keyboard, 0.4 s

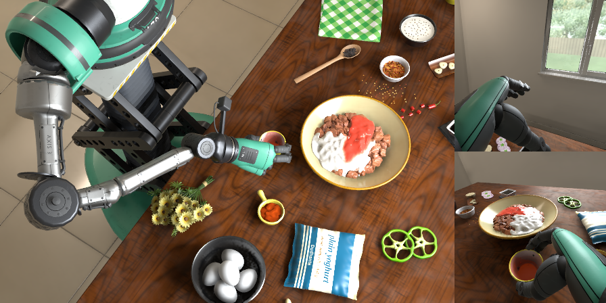R 32 1326 740, 32 76 57, 89 -3 -46, 54, tips 14 11 124, 24 81 125, 6 79 125, -10 43 56, -22 42 51. L 248 902 866, 37 59 -72, -90 43 -11, 96, tips 15 12 123, 21 -106 124, 4 -106 125, -13 -107 122, -28 -104 102. Camera 1383, -5 88 48, 100 5 0

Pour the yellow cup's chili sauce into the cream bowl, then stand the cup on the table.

R> f19 x15 middle -1 0 1
